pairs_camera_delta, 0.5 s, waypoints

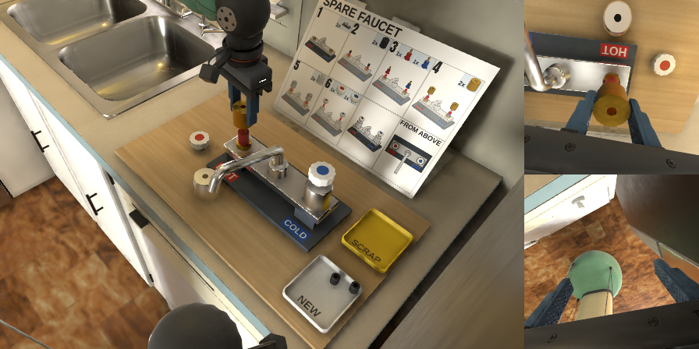R -69 303 521, -3 66 75, 53 65 -54, 110. L -37 -124 765, -3 65 76, -62 -61 50, 42. Base. Camera 1575, 3 -66 -75

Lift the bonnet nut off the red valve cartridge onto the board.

R: position x=+1 y=+0 z=+0 | L: position x=-22 y=-32 z=+23 rotation rx=-1.8 ry=+38.5 rz=+44.5 grip=-11 | base forward=+0 left=+0 turn_left=+0.0
